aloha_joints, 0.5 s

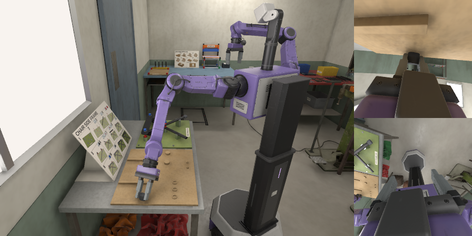R joints 151 24 72 99 2 -114 105, 357 -38 464, 0 0 -100, 0 -100 0, 94. L joints 115 65 -63 84 1 2 -115, -85 802 31, -48 49 -73, -71 -70 0, 29. Torso joints 778. Base. Camera -743 992 702, 80 -43 -41, -47 -88 1
[2.014, 1.135, -1.092, 1.469, 0.018, 0.029, -2.013, 0.30, 2.628, 0.421, 1.255, 1.733, 0.040, -1.990, 1.834, 1.00, 0.778, 0.000, 0.000, 0.000]

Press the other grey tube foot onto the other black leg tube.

[2.404, 1.006, -1.430, 1.602, -0.064, -0.024, -2.044, 0.01, 2.629, 0.421, 1.255, 1.734, 0.040, -1.990, 1.834, 1.00, 0.778, 0.000, 0.000, 0.000]
